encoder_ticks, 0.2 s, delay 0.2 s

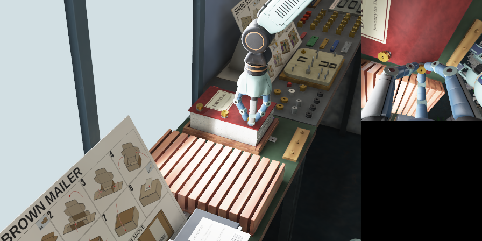R joints -15 20 117 -4 35 -168, 390 113 100, -1 0 -100, -99 -11 1, 14, tips 0 -16 146, 13 7 146, -13 7 146. Torso joints 259. Base. Camera -257 1131 894, 55 -62 -56, -74 -67 0
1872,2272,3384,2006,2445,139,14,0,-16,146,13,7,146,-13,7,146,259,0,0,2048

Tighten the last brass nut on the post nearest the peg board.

1873,2272,3388,2009,2438,599,0,0,-9,143,4,2,141,-3,2,141,259,0,0,2048
